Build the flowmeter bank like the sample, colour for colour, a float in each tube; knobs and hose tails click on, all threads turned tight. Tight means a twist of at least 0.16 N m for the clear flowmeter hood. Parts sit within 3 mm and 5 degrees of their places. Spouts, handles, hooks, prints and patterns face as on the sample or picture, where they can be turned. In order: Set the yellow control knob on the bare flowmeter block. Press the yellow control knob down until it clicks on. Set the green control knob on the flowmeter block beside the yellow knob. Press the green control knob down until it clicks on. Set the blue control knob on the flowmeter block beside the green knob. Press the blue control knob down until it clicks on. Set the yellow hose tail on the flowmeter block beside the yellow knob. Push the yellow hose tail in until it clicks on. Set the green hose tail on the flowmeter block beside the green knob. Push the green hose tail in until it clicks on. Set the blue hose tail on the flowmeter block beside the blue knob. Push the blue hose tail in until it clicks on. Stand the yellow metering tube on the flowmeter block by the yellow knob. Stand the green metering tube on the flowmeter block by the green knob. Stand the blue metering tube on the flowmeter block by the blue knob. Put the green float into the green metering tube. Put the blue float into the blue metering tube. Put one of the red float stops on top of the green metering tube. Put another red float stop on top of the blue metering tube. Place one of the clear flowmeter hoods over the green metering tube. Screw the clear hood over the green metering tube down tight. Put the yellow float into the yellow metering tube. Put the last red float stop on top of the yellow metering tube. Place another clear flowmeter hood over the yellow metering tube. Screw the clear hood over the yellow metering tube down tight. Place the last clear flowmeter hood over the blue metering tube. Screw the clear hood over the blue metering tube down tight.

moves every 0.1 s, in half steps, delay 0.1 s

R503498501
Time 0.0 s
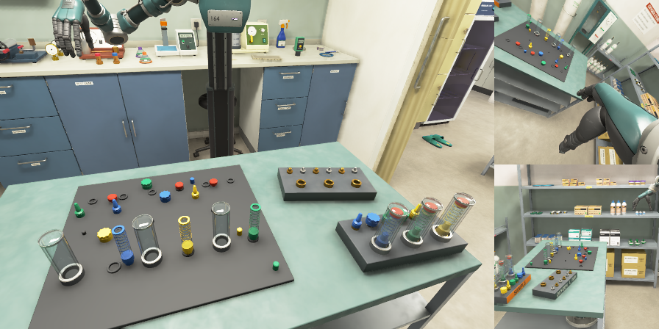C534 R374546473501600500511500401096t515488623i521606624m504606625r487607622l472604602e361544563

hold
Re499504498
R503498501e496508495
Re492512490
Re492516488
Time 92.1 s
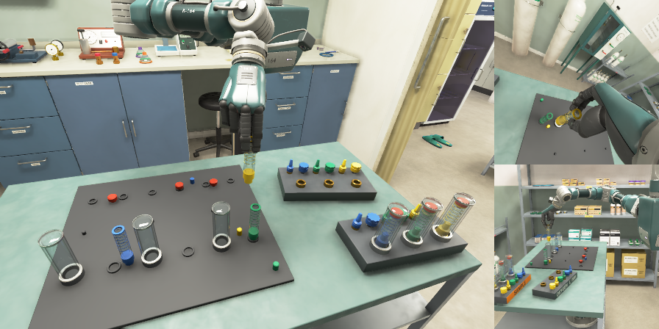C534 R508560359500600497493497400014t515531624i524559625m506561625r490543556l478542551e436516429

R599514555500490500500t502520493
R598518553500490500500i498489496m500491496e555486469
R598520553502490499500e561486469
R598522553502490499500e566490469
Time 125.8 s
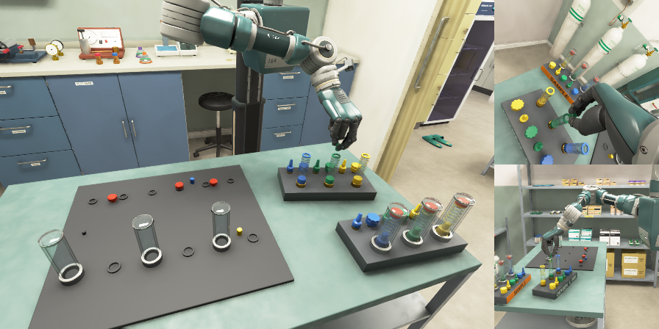C534 R564581397503600496553495415005t515535624i524553626m506556626r490541559l478541553e469514413

R501516502
R501510504
R499510504
hold
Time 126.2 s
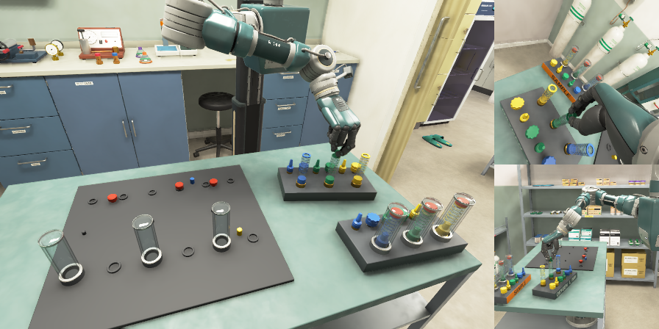C534 R564585397503600496553495415005t515535624i524553626m506556626r490541559l478541553e469516412

hold
hold
Rt501503499i500498499m500498499
Rt500501500i500499500m500499500
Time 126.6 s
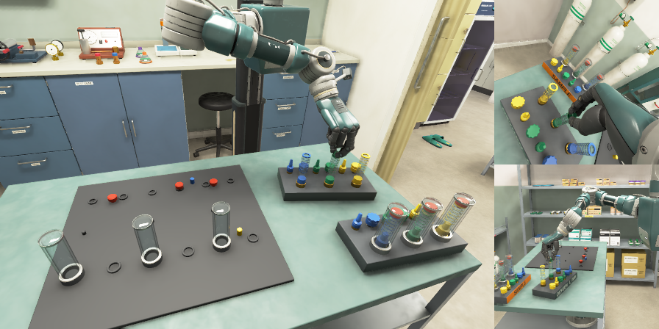C534 R564586397503600496553495415005t515535624i524553626m506556626r490541559l478541553e469516412

Rt500499500i500501500m500501500
Rt500498500i499502500m500502500
Rt500498500i500503500m500503500
Rt500497500i500503500m500503500
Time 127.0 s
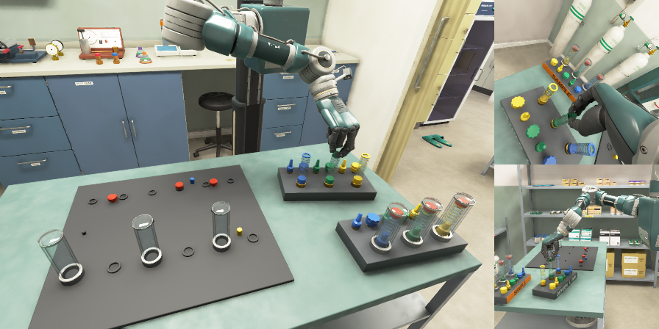C534 R564586397503600496553495415008t515533625i524554626m506557626r490541559l478541553e469516412

Rt500493500i500512500m500508500r500500502l500500502
Rt500491500i500514500m500510500r500500503
Rt500495500r500500504
Rt500499500i500504500l500500502
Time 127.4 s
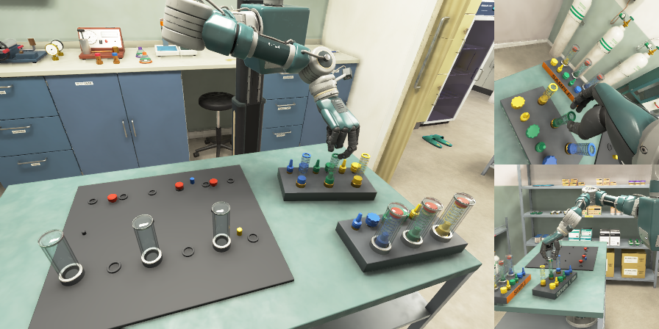C534 R564586397503600496553495415027t515525625i524567626m506567626r490541562l478541555e469516412

Rr500500502
Rr500500502l500500502
hold
Rr500499502l501498503
R501492504
R501480504l500499501
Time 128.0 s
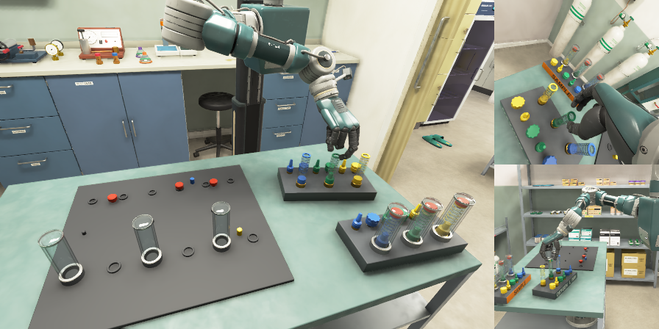C534 R564586397503600496553495415029t515525625i524569626m506569626r490540566l479539559e469516412

R496468499
R485464494
R463468485l501500500
R436478473e430494524
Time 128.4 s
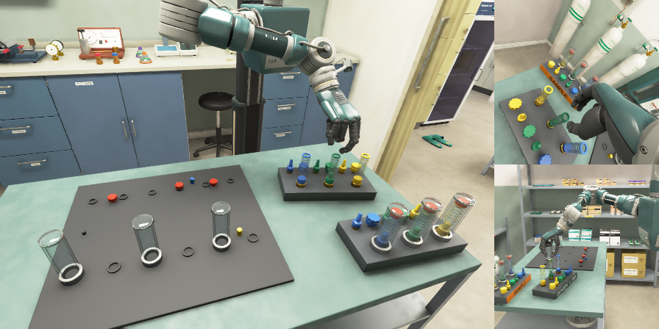C534 R562580396503600496553495415029t515525625i524569626m506569626r490540566l478539559e467514413

R414494466500502500500e415504531
R404506465e407516538
R399516469
R397522476501502502500
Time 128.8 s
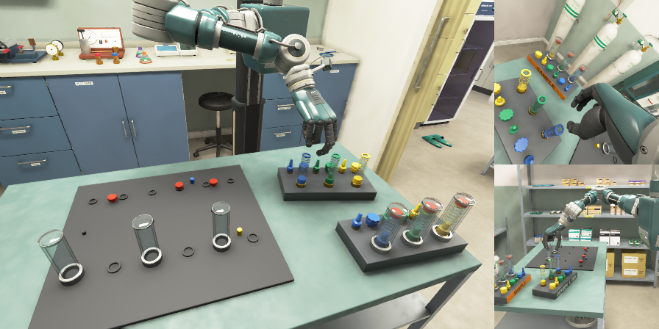C534 R544579389503600496552495415029t515525625i524569626m506569626r490540566l479539559e450515419

R395526483
R395528489
R395530496500502500500
R396534504
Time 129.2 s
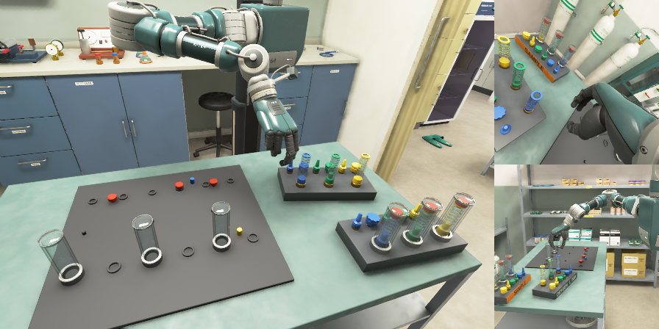C534 R522585385502600496551496414029t515525625i524569626m506569626r490540566l479539559e432522431

R396534510
R398534516498502501500
R400534523
R400536530501502502500
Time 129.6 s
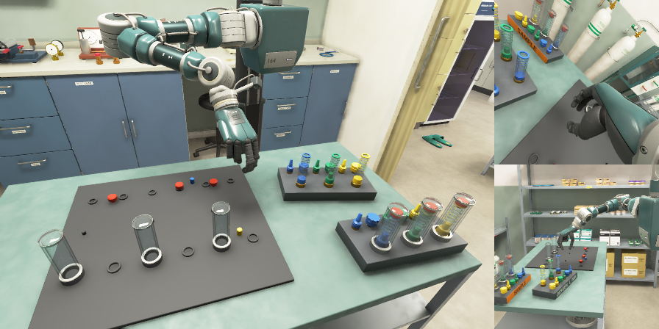C534 R500592387503600496550495414029t515525625i524569626m506569626r490540566l479539559e416530449

R402536535501502502500e456538606
R404536541
R410536545500502500500
R413540549
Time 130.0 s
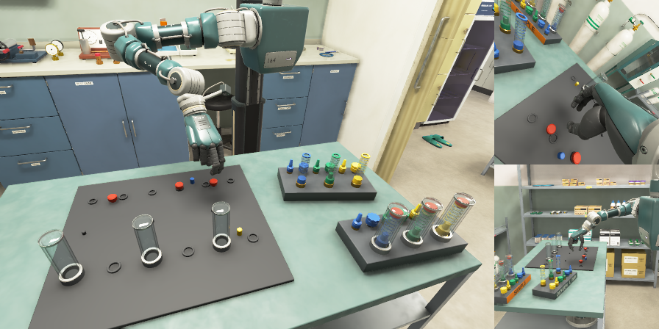C534 R480600395502600496549495413029t515525625i524569626m506569626r490540566l479539559e407537470

R430542543e487510585
R450544532
R473538520
R491528510
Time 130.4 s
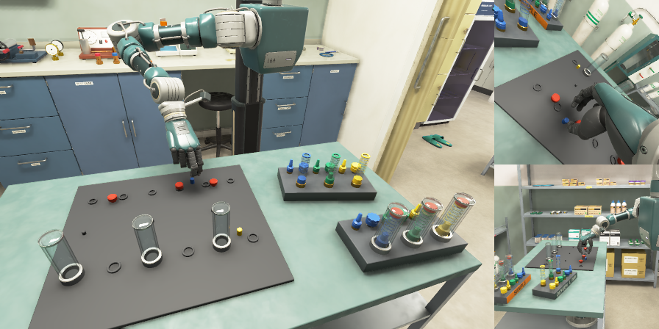C534 R466609403502600496549495413029t515525625i524569626m506569626r490540566l479539559e404540488

R501516502
hold
hold
hold
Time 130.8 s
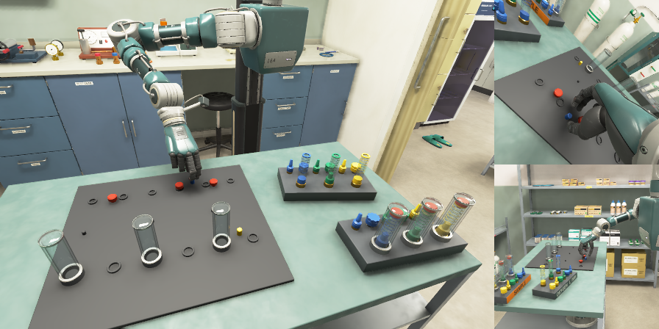C534 R465612403502600496549496413029t515525625i524569626m506569626r490540566l479539559e404540489

hold
hold
hold
R504500499500502500500
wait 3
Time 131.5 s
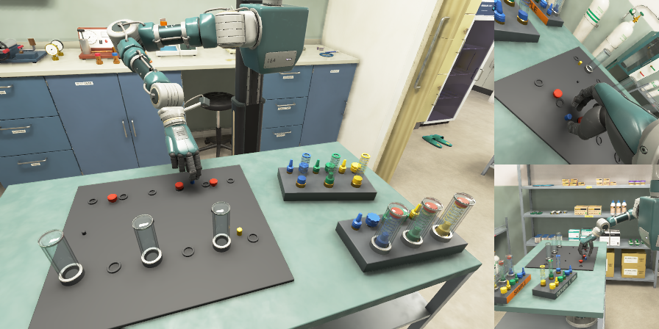C534 R466612403502600496548496412029t515525625i524569626m506569626r490540566l479539559e404540488

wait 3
R503508501t500506500i500492500m500494500
R503516503
R503520501t500506499i500492499m500494499
R503520501t500505500i500492499m500494499
R503514501t500504500i500493500m500494500
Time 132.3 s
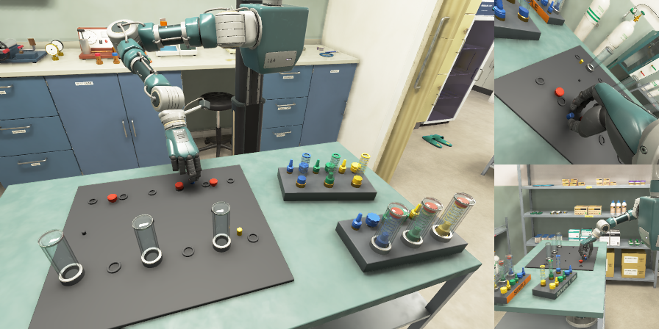C534 R466614403502600496548496412016t515531624i524561626m506563626r490540566l479539559e404540487

R503506501t500504500i500494500m500495500
Rt500505500i499494500m500495500
Rt500501500i499497500m500499500
Rt500505498i499497498m500498498r500500499l500500499
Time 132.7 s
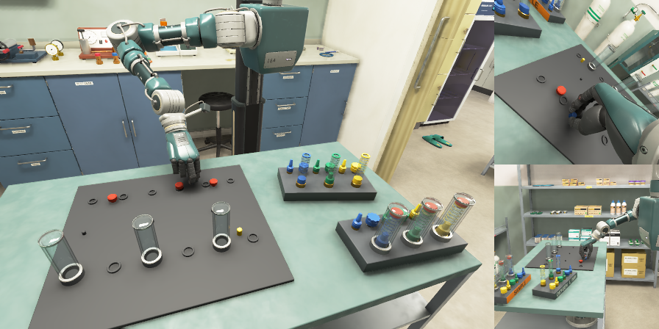C534 R466616403502600496548496412006t515535625i524554626m507557626r490540566l479539559e404540486

Rt501506498i499497498m500497498r500500497l500500498
Rt501505498i500500499m500498499l500500497
Rr500500497
Rl500501498
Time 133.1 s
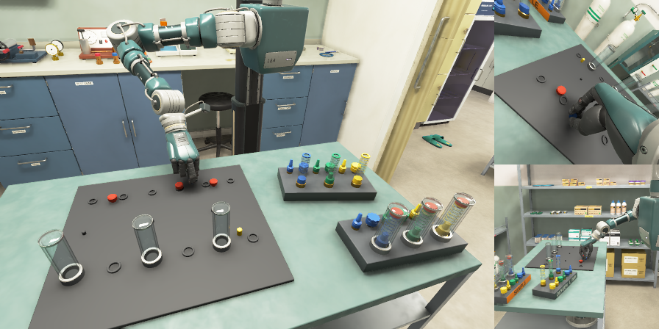C534 R466616403502600496548496412005t514534625i523551626m507556625r490540564l479539557e404540486

Rr500501498
R503498501
R503486501e500502506
R506472500e500500506
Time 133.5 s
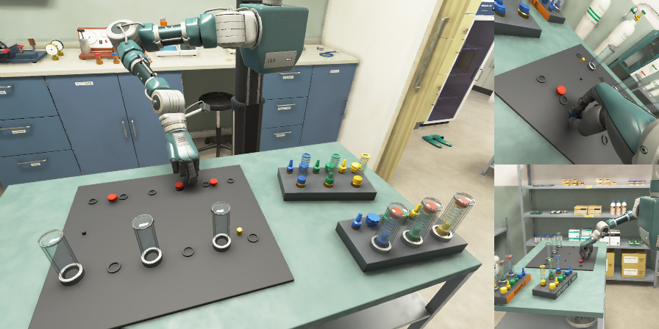C534 R466616403502600496548496412005t514534624i523551626m507556625r490540562l479540555e404540486

R522456490e501500491
R542446480
R567442469
R585442463
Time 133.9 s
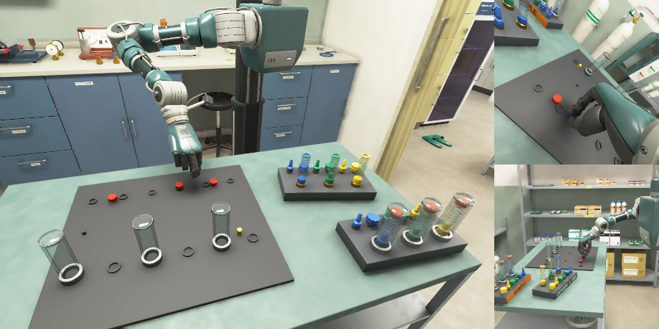C534 R469608401502600496548496412005t514534624i523551626m507556625r491541561l479540555e405540485

R595444463
R597444467
R599444475
R602446482
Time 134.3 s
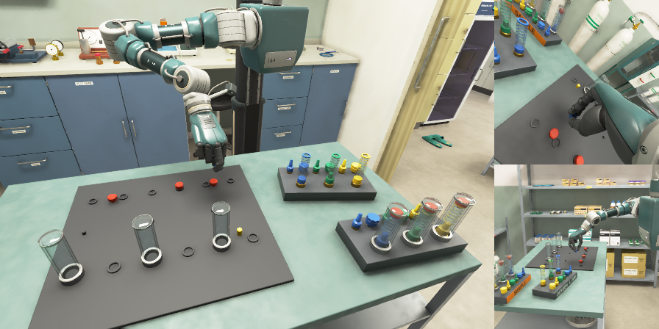C534 R488596393502600496548496412005t514534624i523551626m507556625r491541561l479540555e409536465

R602448491
R604448496
R604448503e565454417
R604452509e571450423
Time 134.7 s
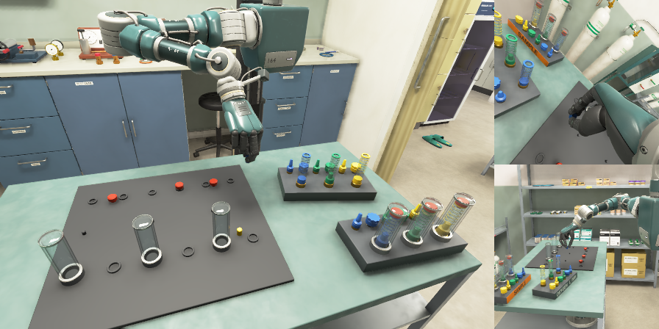C534 R509586389502600496548496412005t514534624i523551626m507556625r491541561l479540555e419528444

R605456517e577452427
R604462526e581456434
R597476530e580464443
R584494529e573474454
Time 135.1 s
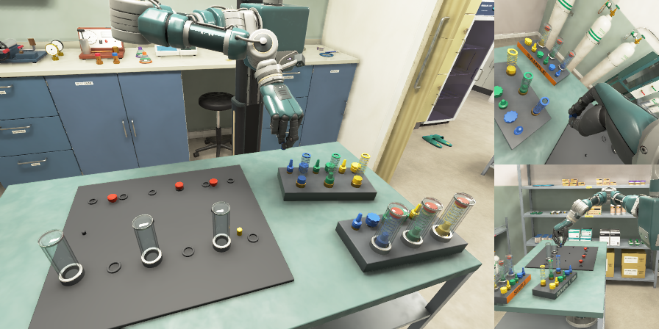C534 R531577392502600496548496412005t514534624i523551626m507556625r491541561l479540555e436517428

R558512522e557488468
R535526516
R516526509
R506518506
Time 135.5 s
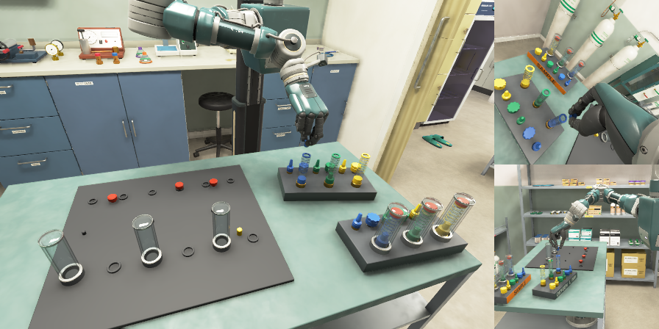C534 R544578396501600496548496412005t514534624i523551626m507556625r491541561l479540555e449514421

hold
hold
hold
hold
R499500503
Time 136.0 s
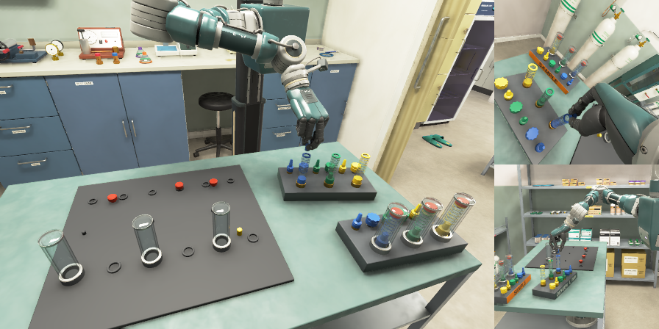C534 R544581397502600496548496412005t514534624i523551626m507556625r491541561l479540555e450515420

hold
R499500504
hold
hold
hold
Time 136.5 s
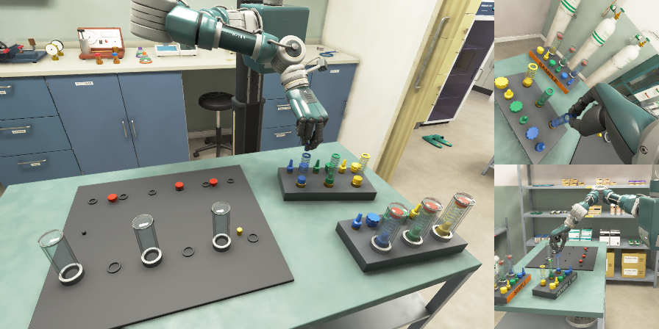C534 R544581397502600496548496412005t514534624i523551626m507556625r491541561l479540555e450515420

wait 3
R503508501t503506499r499501499
R503518503
R503520503
R501516504
R501512502
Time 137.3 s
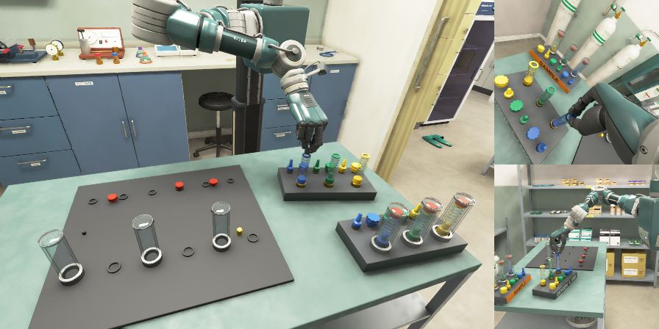C534 R544584397502600496548496412005t515534625i524551626m507556625r490541561l479540555e450516419

R501510502
hold
hold
hold
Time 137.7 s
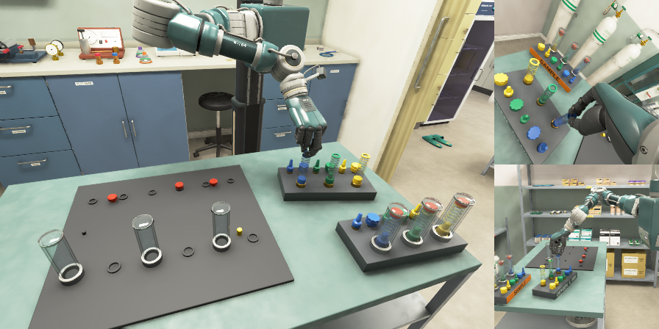C534 R544586396502600496548496412005t515534625i524551626m507556625r490541561l478540555e450517419

Rt500503499m500499500
Rt499500500m500499500
Rt500499500i500501501m500501500
Rt501499500i500503501m500502500
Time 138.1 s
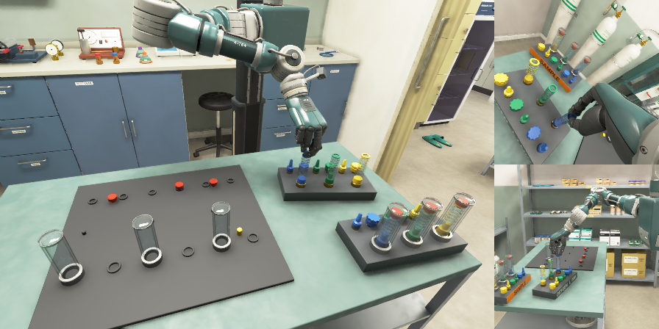C534 R544586396502600496548496412006t514533625i523551626m507556625r490541561l478540555e450517419

Rt501498500i500503501m500503500
Rt501497500i500503500m500503500
Rt500493500i500513501m500508500r500500502l500500502
Rt500489500i499513499m500513500l500499502
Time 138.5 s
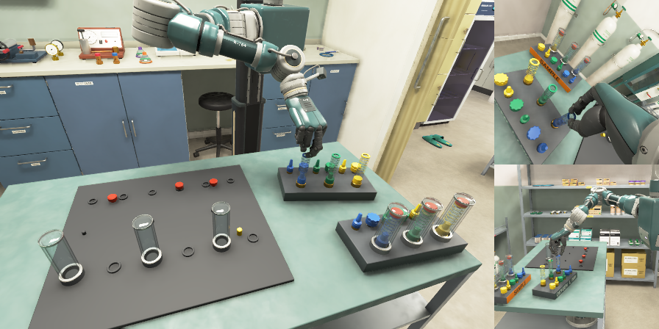C534 R544586396502600496548496412012t515530625i523553627m507560625r490541561l478540555e450517419

Rt500489500i500519499m500513500r500500502l501499503
Rt500494499i501515498m500508500r500500502
Ri501508499r500500502
Rl500500501
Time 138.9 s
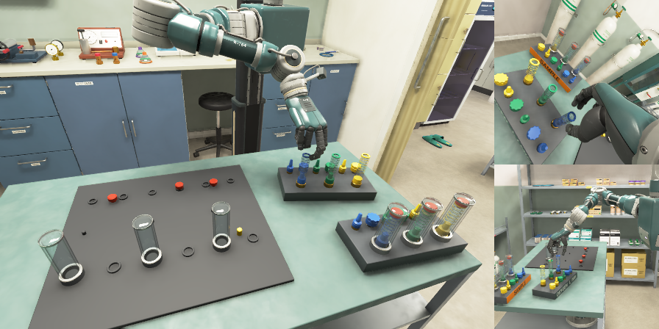C534 R544586396502600496548496412040t515519624i523574626m507574625r490541564l479539558e450517419

Rr500499501
Rr500499501
R501492504
R501480504r500500501
R497468503
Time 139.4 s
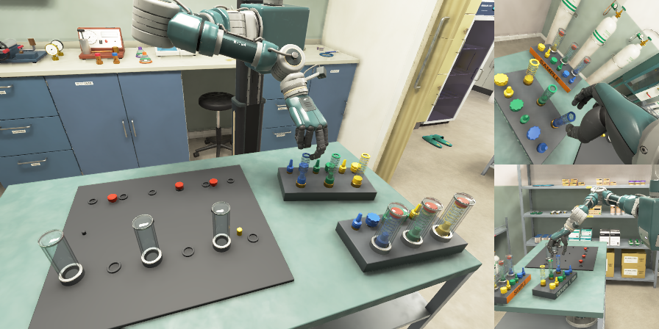C534 R544585396502600496548496412040t515519624i524574626m507574625r490540566l479539559e450517419

R487460500
R467466496500498500500e458492525
R444482491500496500500e437502538
R422504488500494500500
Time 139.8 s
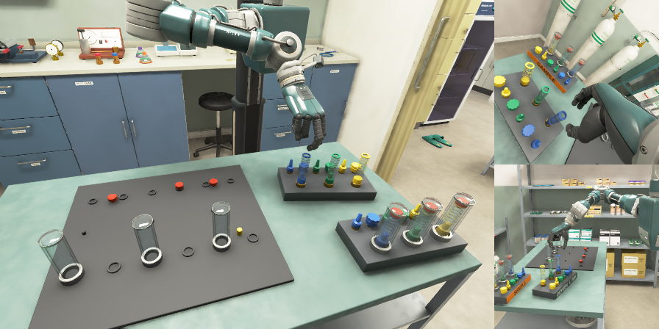C534 R540578396502600496549496413040t515519624i524574626m507574625r490540566l479539559e446515422

R406522492500492500500
R399534496500490500500
R399544501500490500500
R402546504500492500500
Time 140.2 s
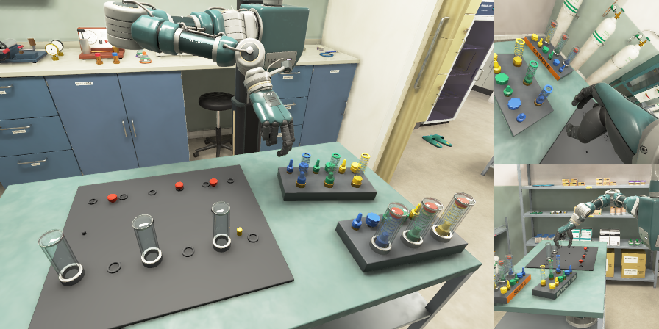C534 R520583394503600496554496416040t515519624i524574626m507574625r490540566l479539559e428522435

R404550509500492500500
R406550515500492500500
R405552520498492501500
R408554523499492503500
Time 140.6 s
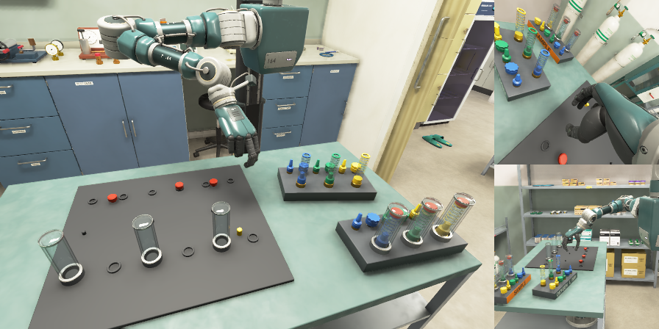C534 R500594396503600497559495419040t515519624i524574626m507574625r490540566l479539559e413532454

R414556527501492502500e470530591
R430556524500494500500e479524575
R453552518500496500500e488506544
R474544511e496490512
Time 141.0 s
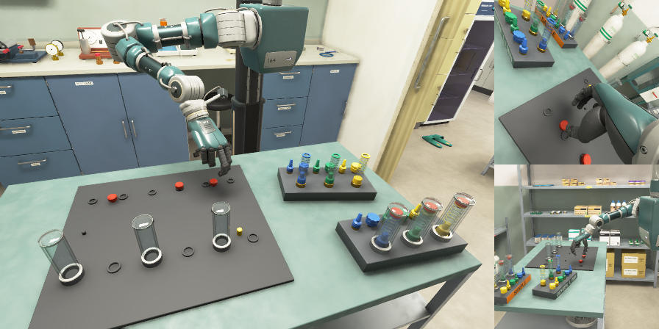C534 R483605400504600497563495422040t515519624i524574626m507574625r490540566l479539559e407538473

R491530505e501488496
R501516502
hold
R503500501
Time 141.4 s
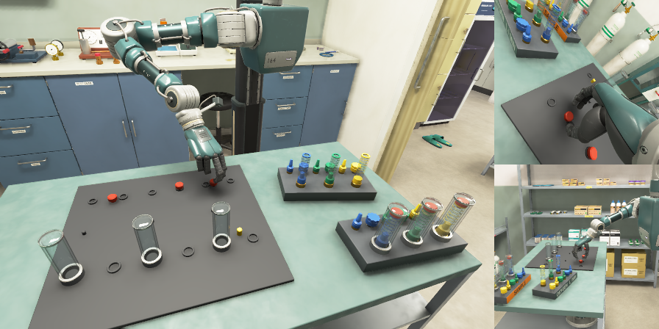C534 R481611401503600497563496423040t515519624i524574626m507574625r490540566l479539559e406537474

hold
hold
hold
hold
R503500501
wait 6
R503510501t500504501i500494500m500495500
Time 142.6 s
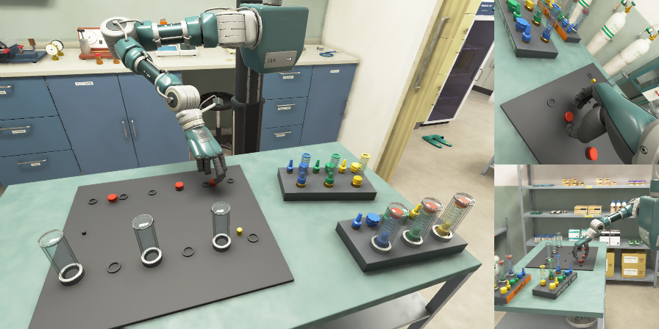C534 R481611401503600497563496423040t515519624i524574626m507574625r490540566l479539559e406537473

R503520503
R503526503t500504500i500494500m500495500e504488482
R503524503t500505500i500494500m500495500e504486482
R503516501t500505500i500494500m500495500e504490486
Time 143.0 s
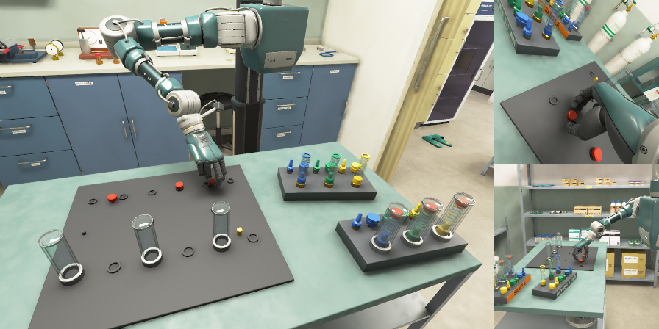C534 R481615401503600497563496423029t515524624i524567626m507568625r490540566l479539559e407536471

R503508501t500504500i500494500m500495500e502496493
Rt500505500i500494500m500495500e499496498
Rt500505500i500494500m500495500
Rt499500500i500493500m500495500
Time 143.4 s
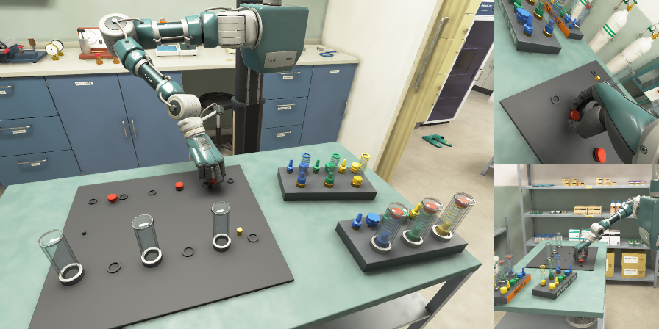C534 R482617401503600497563496423018t515529625i524560626m507562625r490540566l479539559e407534469

Rt500505499i499497499m499498499r500500499
R501500502t501512496i499496497m499496497r500500497l500500498
Rt502519494i499495497m499495497l501500497
Rt502517495i499493497m500494497r500500497
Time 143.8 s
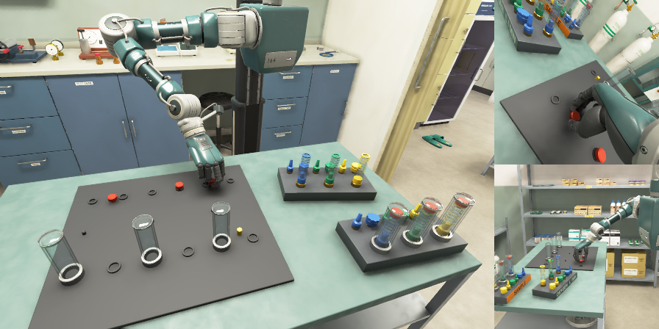C534 R481617401503600497563496423015t515530624i524558625m506561625r490540564l478539558e407534469

Ri498491497m500492497r500500497l501501497
R503496503r500500497
R503484503t501516495m500491496r500500497l500500498
R506470500r500501497l500500498
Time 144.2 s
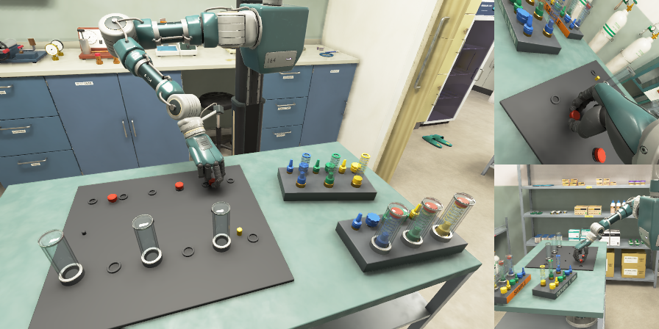C534 R482617401503600497563496423014t515531624i524557625m506562625r490540561l479540555e407534469

R522456490l500501498
R544446481m499491497r500501498l500501498
R573442471498502501500
R590442467500504500500r500501498l500501499
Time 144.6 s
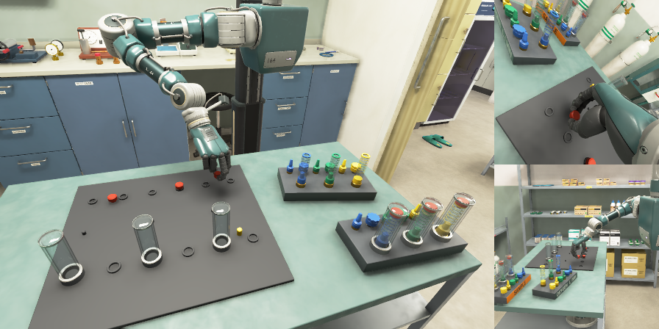C534 R487607398503600497563496422014t515531624i524557625m506561625r490541558l478541552e408534467

R601444468500504500500
R603446473500504500500
R605446479497504499500
R605446485497504499500
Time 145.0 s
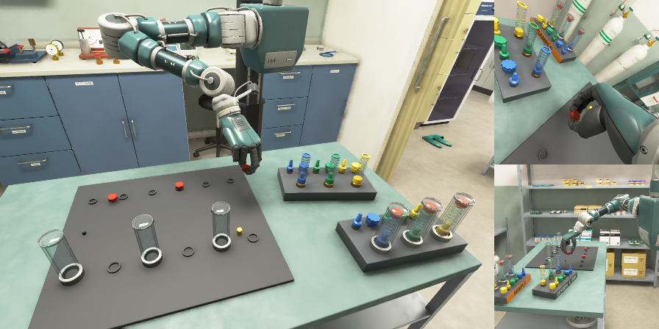C534 R508596391503600497561496421014t515531624i524557625m506561625r490542556l478542551e417531449

R606446494500504500500e574470418
R606448500500504500500e578464425
R608450506500504500500
R606452515500504500500
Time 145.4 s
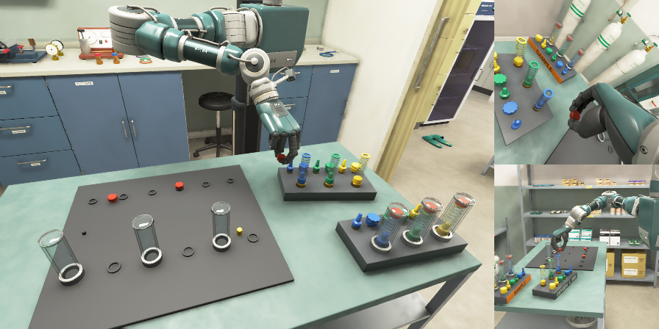C534 R530585389502600496558496419014t515531624i524557625m506561625r490542556l478542551e432524431

R609454522499504498500
R608464527497504499500
R601478531498504501500e597472456
R589492533500504500500
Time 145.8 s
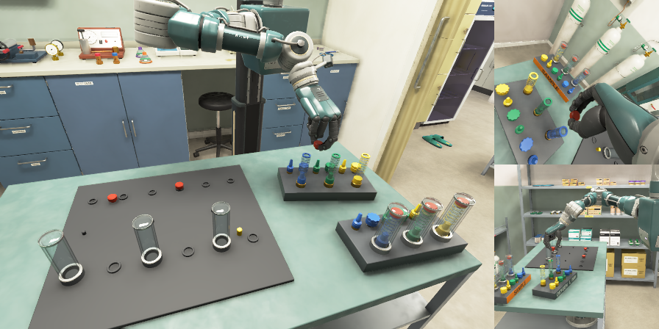C534 R552577393503600496556495417014t515531624i524557625m506561625r490542556l478542551e451518418

R564510527
R538526519500502500500
R516526509
R506518504
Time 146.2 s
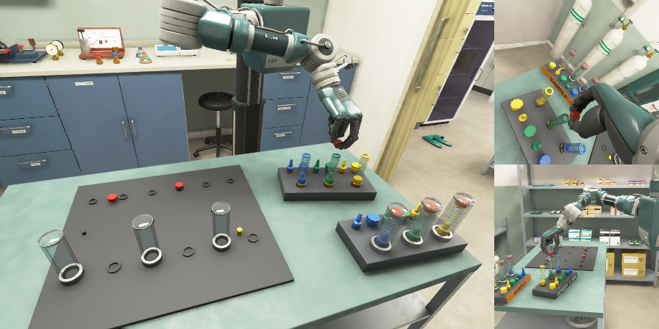C534 R564580397502600496554496416014t515531624i524557625m506561625r490542556l478542551e467516413

hold
hold
R501500504
hold
hold
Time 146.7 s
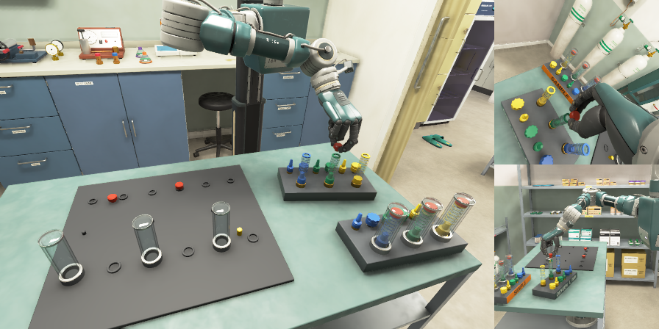C534 R564581397502600496554495416014t515531624i524557625m506561625r490542556l478542551e468518412

hold
hold
hold
R499498503
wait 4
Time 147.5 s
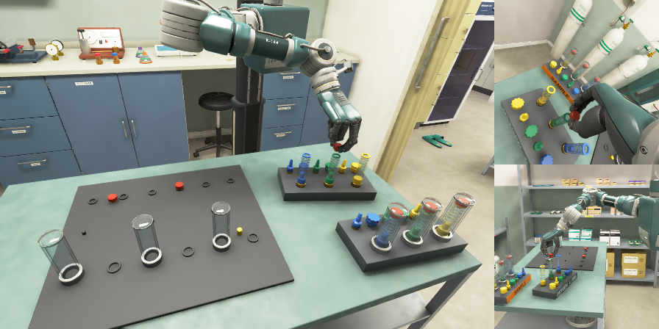C534 R564582397502600496554495416014t515531624i524557625m506561625r490542556l478542551e468518412

Rm500490495r499501499
hold
hold
R504508505
R506518506
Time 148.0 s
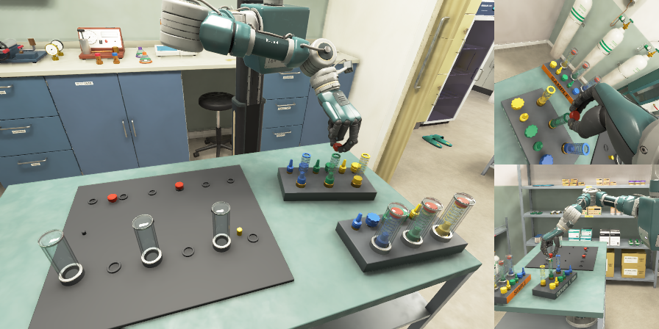C534 R564582397502600496554495416014t515531624i524557625m506561625r489543556l478542551e468518412

R506522504
R503518503
R501514504
R501514504
